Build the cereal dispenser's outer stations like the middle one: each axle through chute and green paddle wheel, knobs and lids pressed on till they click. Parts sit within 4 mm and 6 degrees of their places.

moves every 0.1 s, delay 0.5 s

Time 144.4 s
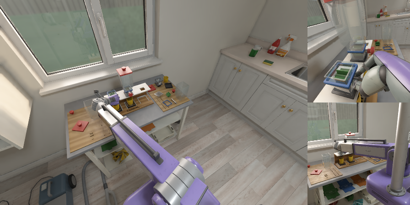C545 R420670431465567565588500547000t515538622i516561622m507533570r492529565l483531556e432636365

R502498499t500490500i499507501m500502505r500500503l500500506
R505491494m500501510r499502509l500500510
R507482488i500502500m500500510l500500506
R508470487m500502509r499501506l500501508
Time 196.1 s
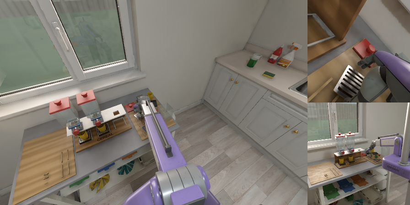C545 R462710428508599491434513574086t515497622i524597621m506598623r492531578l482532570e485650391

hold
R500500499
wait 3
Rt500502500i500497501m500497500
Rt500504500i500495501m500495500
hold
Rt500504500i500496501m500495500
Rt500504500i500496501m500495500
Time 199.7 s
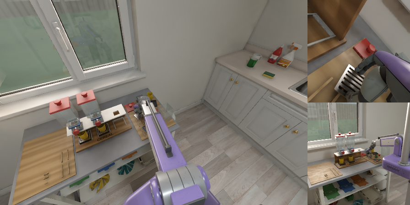C545 R462710428509599491434513574050t516509623i524571622m507577623r492529570l483531561e485650391

R526463532493533501500r499501498
R527468532494536501500
R526474529494537500500
R526480526495537499500
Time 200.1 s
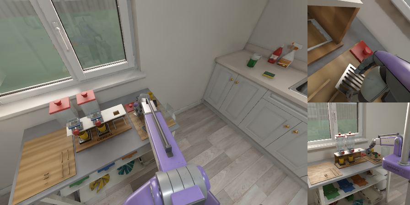C545 R463703429508599489437513577047t516511623i523567622m506578624r492528566l483531558e486645392

R525484523495537499500
R524490519496538498500
R523495517497538498500
R522501514498538496500
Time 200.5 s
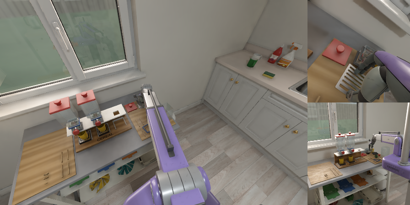C545 R472689441499598479473520594047t516511623i523567622m506578624r492529565l483531557e489632401

R520505512498537495500
R518511511499537494500
R516516510500536492500
R514522509501537490500
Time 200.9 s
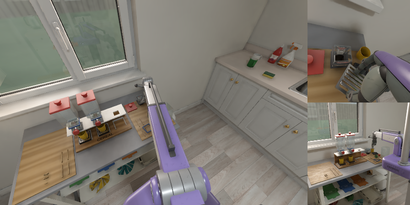C545 R482683451487596476528527592047t516511623i523567622m506578624r492529565l483531557e490626412

R511526509502536489500
R507530510503534487500
R504532512504530487500
R501531509503519490500
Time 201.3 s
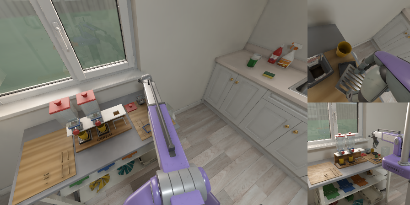C545 R489685455482596480565527571047t516511623i523567622m506578624r492529565l483531557e488627418

R500526504501509495500
R500515500
hold
hold
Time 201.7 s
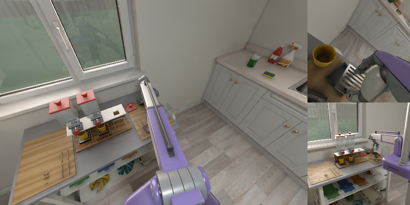C545 R494694460488599490594514532047t516511623i523567622m506578624r492529565l483531557e481637427

hold
hold
R501500499
R500501499
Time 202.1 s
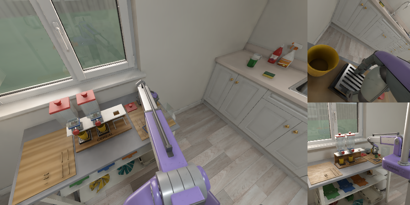C545 R494705462496600494599505515047t516511623i523567622m506578624r492529565l483531557e476648433

R500503499
R500504500
R501505500501501500500
R502503501
R503502502
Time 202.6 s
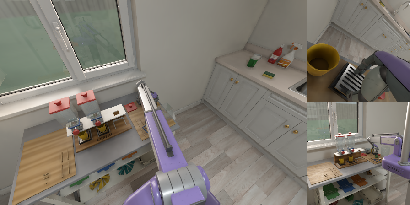C545 R494705462496600494599505516047t516511623i523567622m506578624r492529565l483531557e476649433

R502501502501500499500
R501501500503500497500
R500501498504500497500
R499501497504500497500
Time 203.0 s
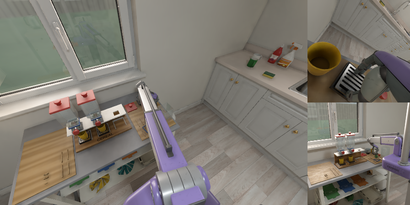C545 R494707463496600495599505515047t516511623i523567622m506578624r492529565l483531557e476650433

R499501498503500498500
hold
hold
R500499500
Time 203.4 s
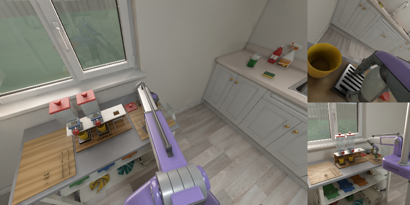C545 R495708463498600497599502515047t516511623i523567622m506578624r492529565l483531557e475651433

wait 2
R501499499
Rr500500498
R501500499t500509498i501503500m500490497r500500501l501500502
R500500499501500500500t499505499i501510502m500498499r500501507l501499505
R500501499t499501499i501515501m500504499l500501511
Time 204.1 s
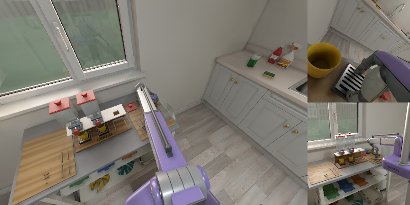C545 R495708463500600500599499515047t516511623i523567622m506578624r492529565l483531557e474653431

R500501499500500500500t499500499i500513501m500505499r499502511l499502511
R501500500m500505499
Rr500501503l500502505
Rt499500500m500501500r500501501
Ri500504499
R501493499t500509499i500499500m500496500r500500499l501500500
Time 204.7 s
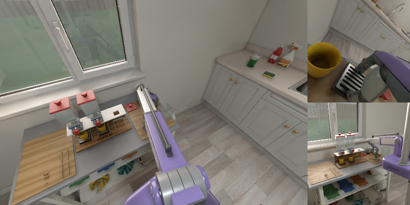C545 R494708463500600501599499515053t516512622i524578623m506581623r492530572l483530564e474653431

R501486499t501518497i500495500m500492499r500499496l501499496
R500480499t500499500i500499500m500500501r499500500l500500501
R500481499m500503501r500500501
R500486499l500501502
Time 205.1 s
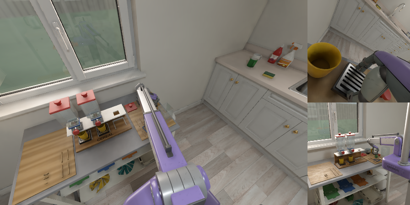C545 R495708463500600501599500515058t515511622i523584623m506585623r491531578l482533570e474653431

Rm500502500l501500501
hold
hold
R501499499500490504500t500497500i500503500m500502500
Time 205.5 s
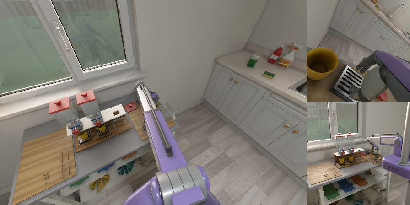C545 R495703463500600501599500515047t515519621i523582623m506581623r491531577l482532569e474649431

R500498499501479509500t500493500i500506500m500506500
R498495498503470512500t500491500i500508499m500509499
R495491498505467512500
R491486498507465510500m500504500
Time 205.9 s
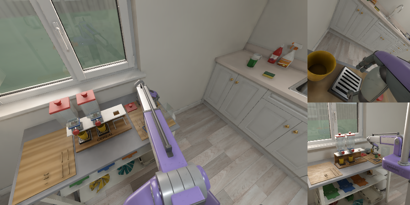C545 R495701463500600501599499515057t515512622i523584623m506584623r492531578l482532570e474646431

R486482498509463508500
R482479498511463504500
R479476499512464502500
R474474499512464499500
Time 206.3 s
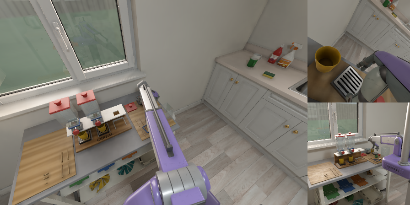C545 R493700463489599501590510542072t515504622i523591623m506591623r492531578l482532570e480644424

R471474499512464497500
R468476499512464494500
R467479500511464492500
R466483502508464490500
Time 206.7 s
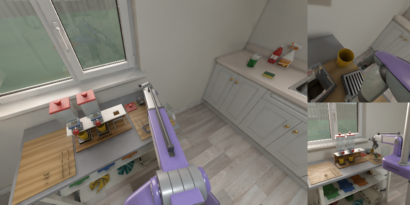C545 R487693462480598504559509580076t515502622i523592622m506593623r492531578l482532570e488639413

R468489503504464488500
R476497504498465488500
R484504503494467489500
R492511502493476492500
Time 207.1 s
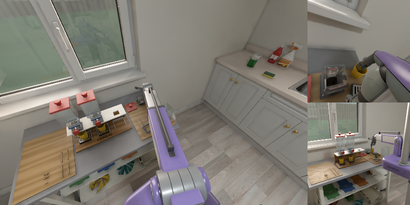C545 R476684463483598509515493599076t515502622i523592622m506593623r492531578l482532570e490635406

R497515501495485496500
R500512500
R501505500499498500500
hold
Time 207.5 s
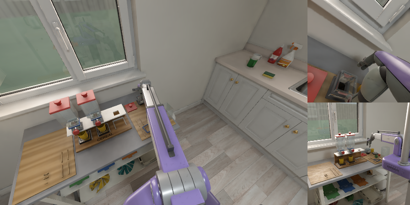C545 R466681464495600506467492594076t515502622i523592622m506593623r492531578l482532570e487632410

hold
R501506499500501500500
R501512499
R501515499500501500500
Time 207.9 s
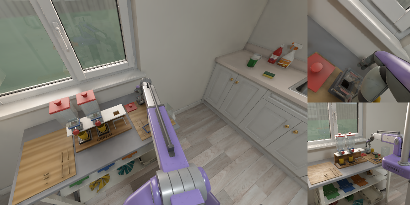C545 R464686464500600500450500587076t515502622i523592622m506593623r492531578l482532570e487633417

R501511499
R501506499
hold
hold
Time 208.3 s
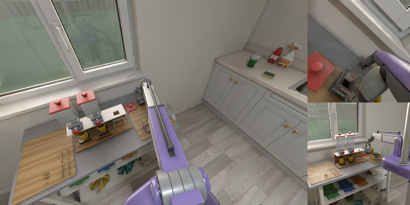C545 R465689464500600500451500587076t515502622i523592622m506593623r492531578l482532570e487636417

hold
Rt500503500i500497501m500497500
Rt500505500i500495501m500496500
Rm500496500
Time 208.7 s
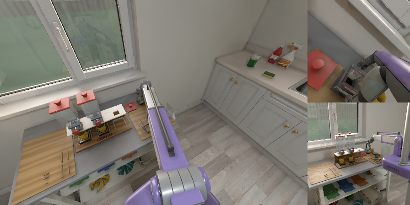C545 R465692464500600500451500587076t515502622i523592622m506593623r492531578l482532570e487638417

Rt500504500i500496500m500495500
Rm500495500
Rt500502500i500497500m500495500
Rt500502500i500495500m500495500
Rt500503500i500494500m500495500
Rt500503500m500495500
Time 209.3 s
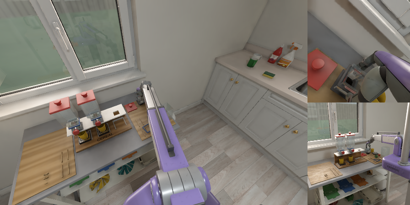C545 R465692464500600500451500587067t515507622i523588623m506589623r492531578l482532570e487638417

Rt500503500i500495500m500495500
Rt499500500i500499500m500499500
Rt500509499i500496500m500496499r500500498l500500499
Rt501519497i500492500m500492498r500499496l501499497
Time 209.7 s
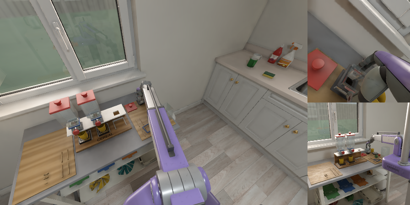C545 R465692464500600500451500587058t515510622i523582623m506583623r492531578l482532570e487638417

Rt502524495i499488499m500488497l502499496
Rt501522496r500499496l502499496
Rt501522496i499485499m499486497r500499496l502500496
Ri499486499r500499496l501499496
Rt502523495r500499496l501499496
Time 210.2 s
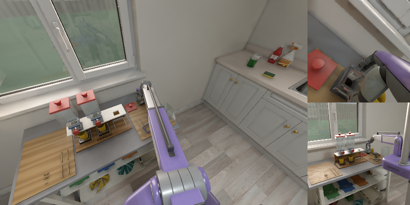C545 R465692464500600500451500587055t515510622i523580623m506581623r492531578l482532570e487638417

Rm500487497r500499496l501499496
R500498499r500499496
R500492500r500499496
R500483500r500499496l500501499
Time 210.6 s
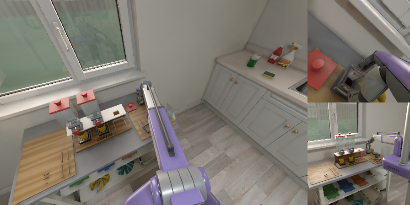C545 R465692464500600500451500587053t515512622i524580623m506580623r492530573l484531564e487638417

R501474499
R501470499
R501474499r500500497l500501499
R500481500
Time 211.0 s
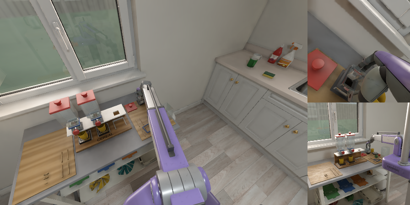C545 R465692464500600500451500587053t515512622i524580623m506580623r492529570l484530560e487638417

R500489500
hold
R501498499r500501498
hold
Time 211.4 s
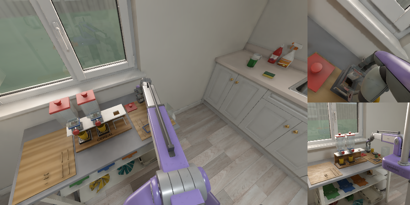C545 R465684464500600500451500587053t516512622i524580623m506580623r492528567l484530558e487632417

hold
hold
hold
B495495500
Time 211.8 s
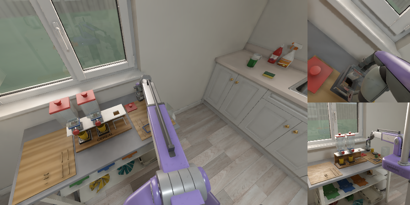C545 R465679464500600500451500587053t516512622i524580623m506580623r492528565l483531557e487627417

B487487500
B478478499
B470471499
B462464499
B457458499
B455456499
B453454499
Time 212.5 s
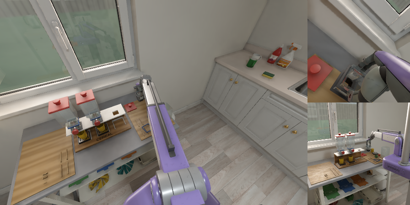C545 R467679464500600500451500587053t516512622i524580623m506580623r492529565l483531557e489627416

B454455499
B457458499
B462463499
B468469500
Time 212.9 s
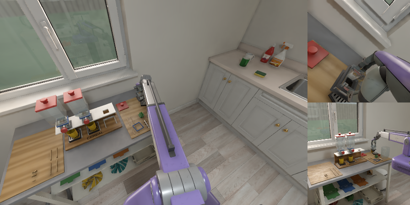C545 R474681461500600500451500587053t516512622i524580623m506580623r492529565l483531557e496629414

B477477500
B485485500
hold
hold
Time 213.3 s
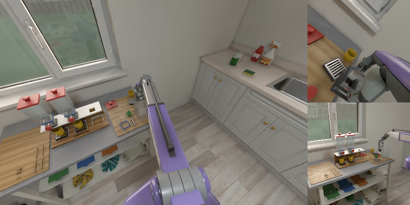C544 R473676459500600500451500587053t516512622i524580623m506580623r492529565l483531557e498624412

hold
hold
hold
hold
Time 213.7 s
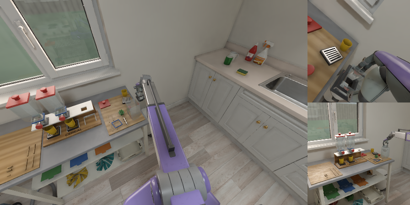C546 R468682459499600500450500587053t516512622i524580623m506580623r492529565l483531557e491631412

hold
R485496493
R468494487499499500500
R453490481
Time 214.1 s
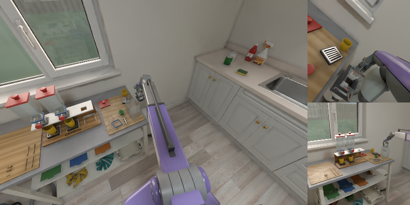C545 R469680460500600500450500587053t516512622i524580623m506580623r492529565l483531557e492628413

R449487479500498500500
R446484477500498500500
R447483477500498500500
R447482476500498501500
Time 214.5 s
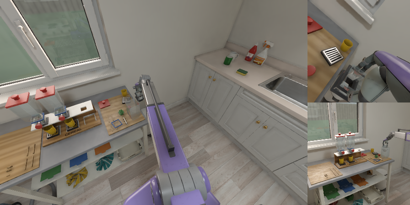C546 R464682457500600500450500587053t516512622i524580623m506580623r492529565l483531557e489630411

R448480476501498501500
R449479475501497501500
R449479475
R449478475501498501500
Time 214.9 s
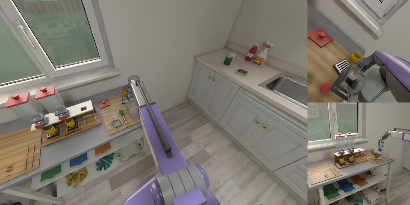C545 R446674451500600499448501586053t516512622i524580623m506580623r492529565l483531557e474624407

R449477475501498502500
R450477475t500523495r499500498
R450477474500498502500
R451478474500498501500
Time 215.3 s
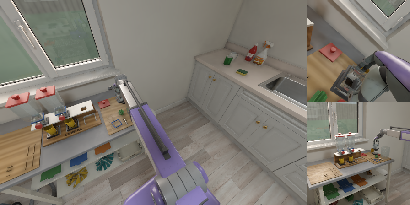C545 R425667441500600500446500584053t516512622i524580623m506580623r492529565l483531557e458618399

R451477473501498501500
R451477474
R450478473500500501500
R450480473499501501500
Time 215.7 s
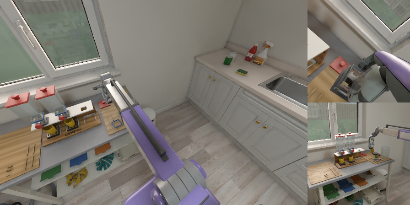C545 R405659432499600501444498583053t515512622i524580623m506580623r492529564l483531557e441611391

R451483473499502501500
R457494477498506499500
R465505482497508498500
R479515489
